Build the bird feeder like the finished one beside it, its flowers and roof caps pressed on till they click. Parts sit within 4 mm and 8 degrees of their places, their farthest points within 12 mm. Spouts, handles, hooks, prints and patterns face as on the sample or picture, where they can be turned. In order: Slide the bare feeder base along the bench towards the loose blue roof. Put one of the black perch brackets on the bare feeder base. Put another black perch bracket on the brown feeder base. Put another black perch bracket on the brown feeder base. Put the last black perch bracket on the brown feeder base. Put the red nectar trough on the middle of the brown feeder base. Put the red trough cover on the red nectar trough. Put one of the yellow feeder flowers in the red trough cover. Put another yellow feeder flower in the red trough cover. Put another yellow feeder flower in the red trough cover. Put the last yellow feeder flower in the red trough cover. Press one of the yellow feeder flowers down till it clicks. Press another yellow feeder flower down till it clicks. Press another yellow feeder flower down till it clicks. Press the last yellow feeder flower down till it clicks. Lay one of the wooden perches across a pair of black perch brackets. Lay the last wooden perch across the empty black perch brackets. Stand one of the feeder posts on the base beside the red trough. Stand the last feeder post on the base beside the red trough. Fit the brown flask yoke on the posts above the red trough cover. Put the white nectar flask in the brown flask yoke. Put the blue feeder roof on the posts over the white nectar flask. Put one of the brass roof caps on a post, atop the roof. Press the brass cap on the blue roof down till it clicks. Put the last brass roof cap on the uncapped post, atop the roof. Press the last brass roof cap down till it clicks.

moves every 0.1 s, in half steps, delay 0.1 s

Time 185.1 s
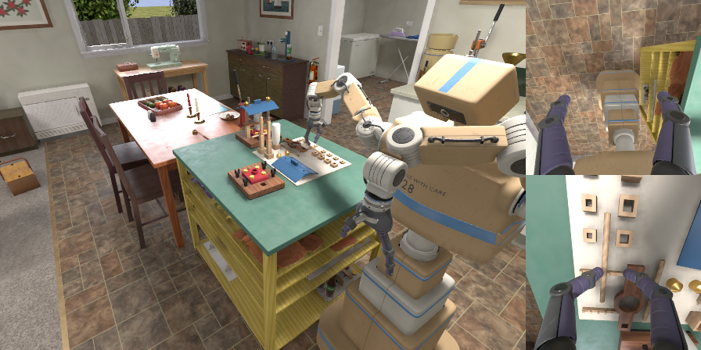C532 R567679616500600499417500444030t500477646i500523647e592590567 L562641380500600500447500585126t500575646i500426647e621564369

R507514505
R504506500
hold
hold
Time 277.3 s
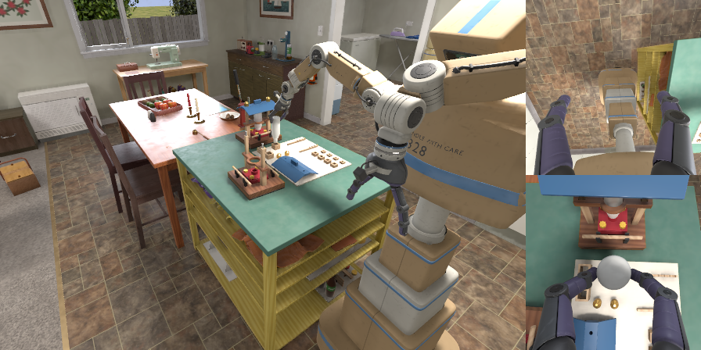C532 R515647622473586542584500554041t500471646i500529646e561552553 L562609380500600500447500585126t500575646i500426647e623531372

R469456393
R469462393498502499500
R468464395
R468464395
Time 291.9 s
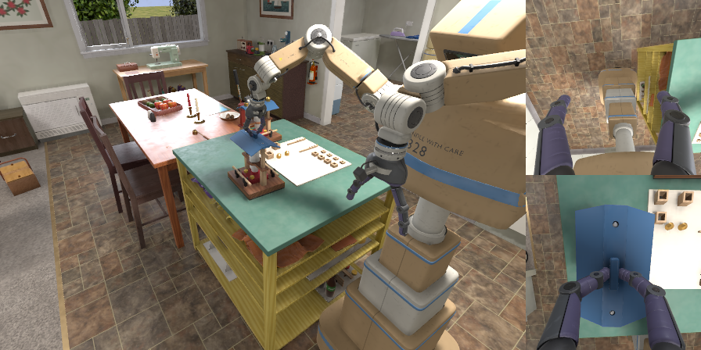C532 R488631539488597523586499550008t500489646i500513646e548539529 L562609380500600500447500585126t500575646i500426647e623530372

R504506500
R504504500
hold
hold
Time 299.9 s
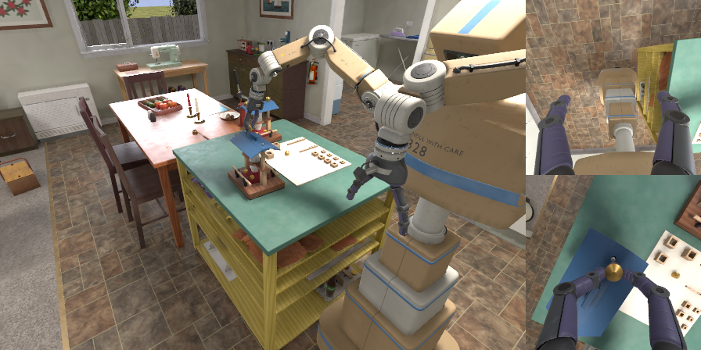C532 R483629554477597513550500586019t500483645i500518646e554541538 L562609380500600500447500585126t500575646i500426647e623530372

R486498507500500500500
R491500505
R497502503500500500500
R502504501
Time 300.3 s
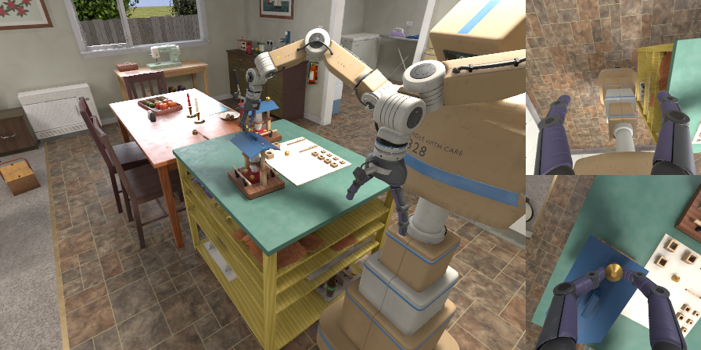C532 R480630555478597512550500587019t500483645i500518646e551543536 L562609380500600500447500585126t500575646i500426647e623530372

R503504499
R505506498
R504508500
R504504500
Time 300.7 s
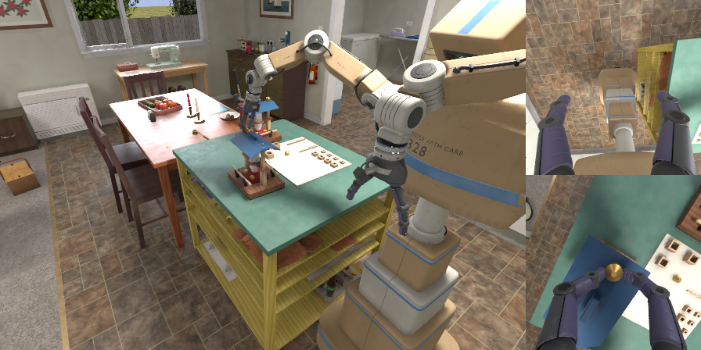C532 R479632555478597512550500587019t500483645i500518646e550544536 L562609380500600500447500585126t500575646i500426647e623530372

hold
hold
hold
R504500500
R504504500
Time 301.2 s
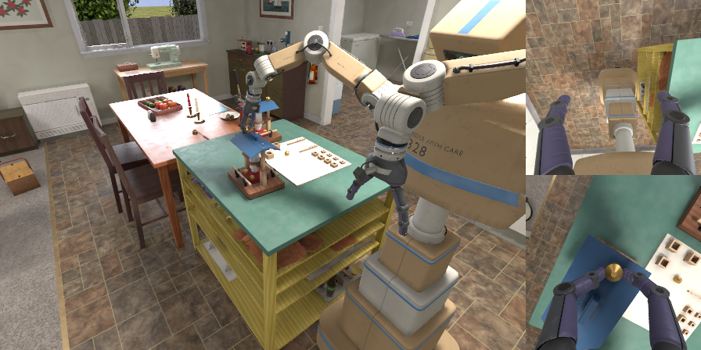C532 R479633555478597512550500587019t500483645i500518646e550545536 L562609380500600500447500585126t500575646i500426647e623530372

R504508500
R504510500501500498500
R504514501499500497500
R504510501t500517492i500477487
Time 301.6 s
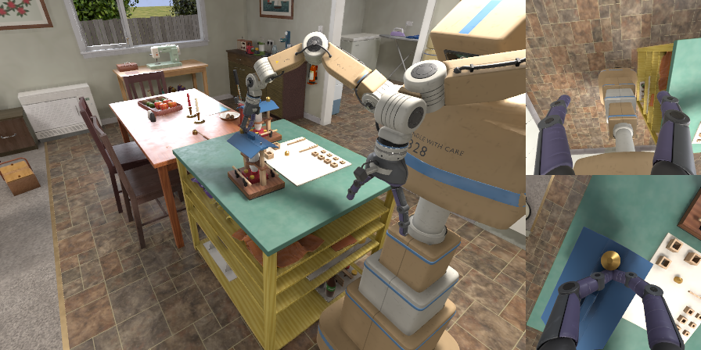C532 R479635555479597513550500587000t500493641i500504641e549546536 L562609380500600500447500585126t500575646i500426647e623531372

R506510502
Rt500495505i500505506
Rt500495505
R502498501500500500500t500496504i500502504
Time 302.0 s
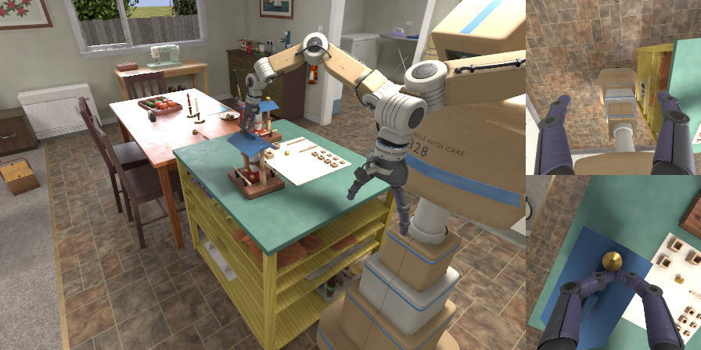C532 R480635555478597512550501587000t500494642i500506644e548546536 L563609380500600500447500585126t500575646i500426647e623531372

Rt500498503i500500502
Rt500500502i500498501
Rt500501502i500497501
Rt500500501i500498500
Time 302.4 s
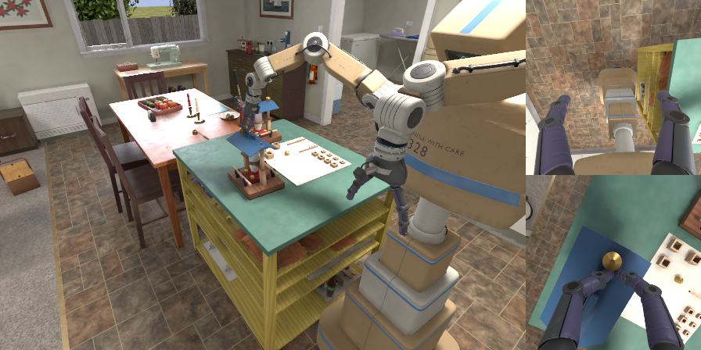C532 R479634555478597512550501587000t500494645i500508646e548546536 L562610380500600500447500585126t500575646i500426647e622531372

Rt500510495i500482491
R506504500t500519489i500469481
R512502498t500524485i500464475
R519498497t500523486i500465476
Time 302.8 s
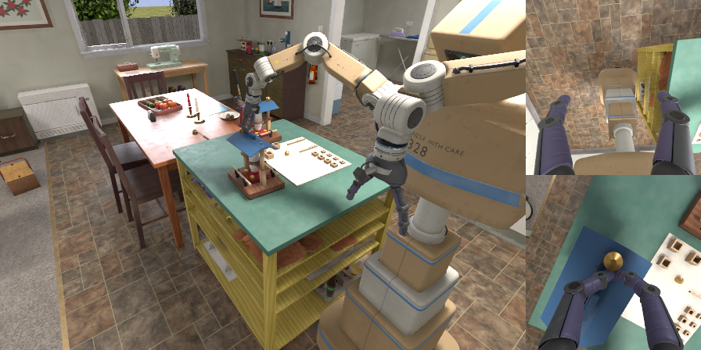C532 R479634555478597512550501587000t500497644i500504645e549546536 L562610380500600500447500585126t500575646i500426647e623531372

R524494492t500521487
R523480492499510497500
R515466495497522492500
R500458500493532491500
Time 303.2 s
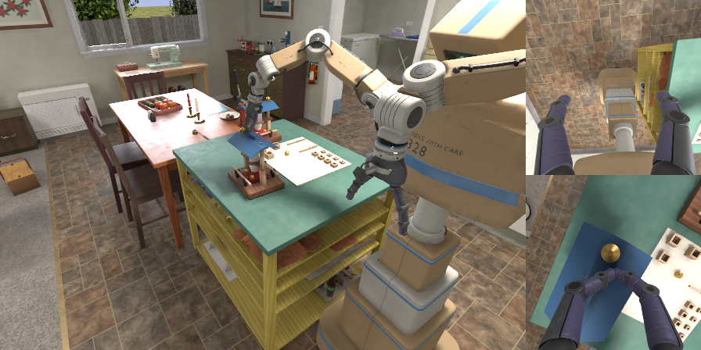C532 R483632554480597512554501584000t500496644i500505645e551543537 L562609380500600500447500585126t500575646i500426647e623531372

R486460503493534491500
R481472503493530491500
R483484504495526491500
R492494503495518496500
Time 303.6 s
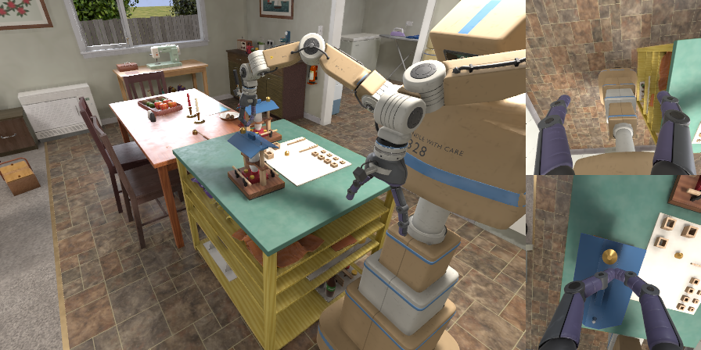C532 R480626555490599510571500570000t500496644i500506646e545545530 L562609380500600500447500585126t500575646i500426647e623531372

R499494502498510499500t500518489i500470480
Rt500512493i500479487
R504496500500500500500t500505497i500488494
Rt500498500i500498499
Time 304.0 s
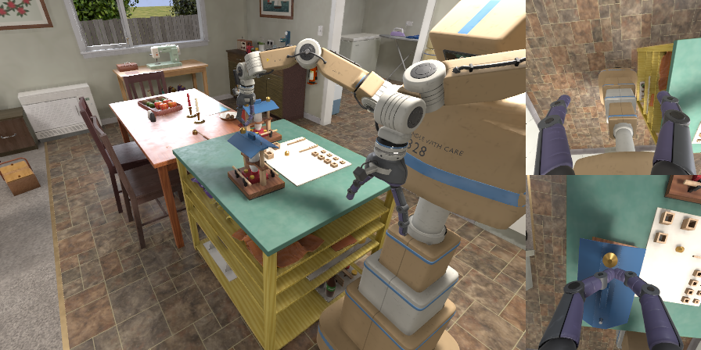C532 R479625555492599510576500565000t500495645i500506646e542549527 L562609380500600500447500585126t500575646i500426647e623530372

Ri500499499
Rt500499499
R499496502500504500500
R491494507502508501500
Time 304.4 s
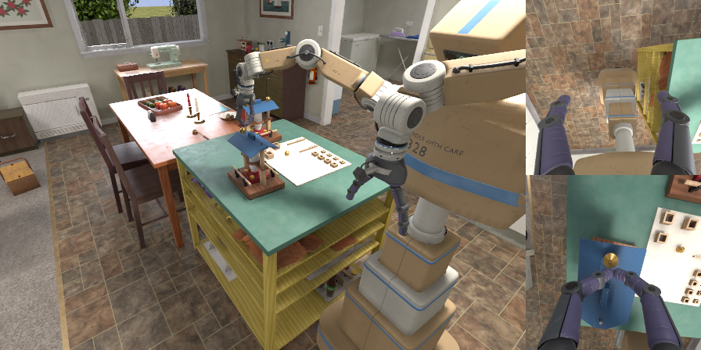C532 R478626555492599509576500565000t500492645i500507646e541549527 L562609380500600500447500585126t500575646i500426647e623530372

R488496508502508501500t500507497i500490495
R491500505501506503500t500498501i500501501
R499502504i500501502
R502504501
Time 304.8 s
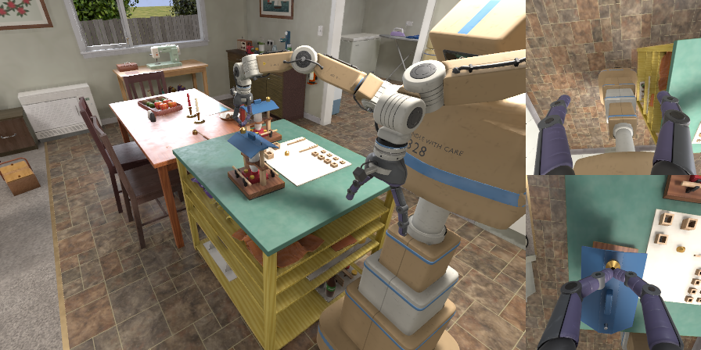C532 R475626557492599511579500561000t500491645i500506646e539553525 L562610380500600500447500585126t500575646i500426647e623530372

R504504500500500500500t500500501
R504502500i500499500
R504504500t500502501
R507510498t500503500i500498499
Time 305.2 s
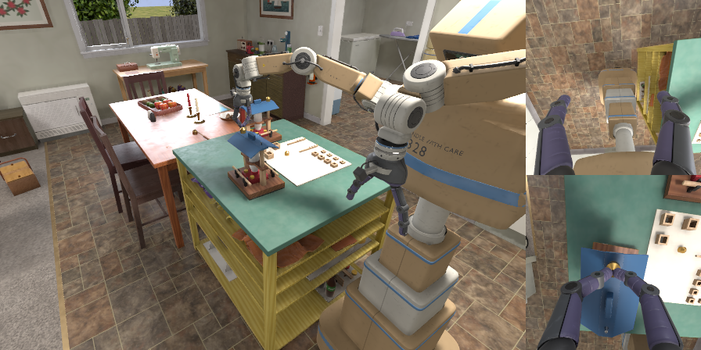C532 R475627557492599511579500561000t500491646i500507647e538554525 L562609380500600500447500585126t500575646i500426647e623530372

R506514500t500501499i500497499
R506516502499500497500t500504497i500492496
R506516502
Ri500492497
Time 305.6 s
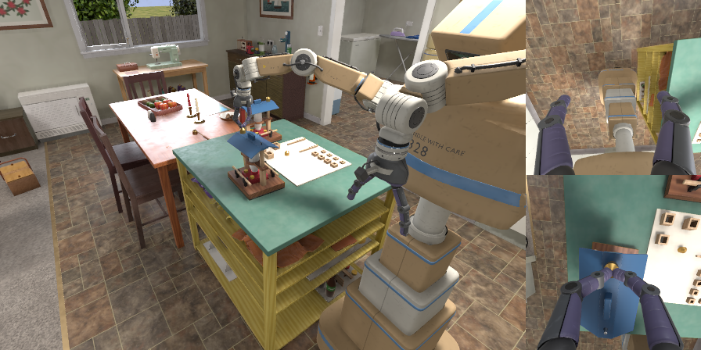C532 R475628557493599510579499561000t500490645i500505646e538556525 L563609380500600500447500585126t500575646i500426647e623531372

Rt500506499
hold
hold
R506514500
R509514499
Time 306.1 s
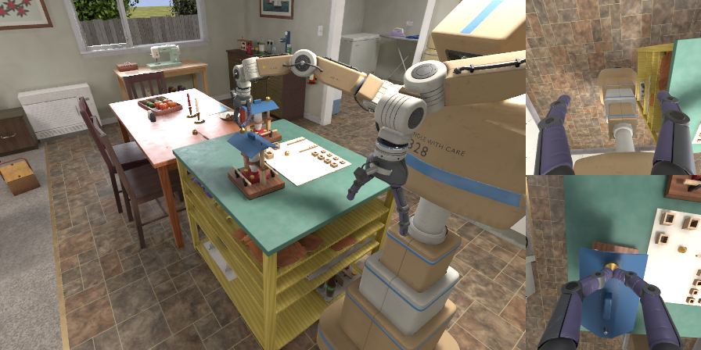C532 R475628557493599510579500561000t500491646i500506646e537556525 L563610380500600500447500585126t500575646i500426647e623531372

R513512499
R519512497
R522512498
R522512498
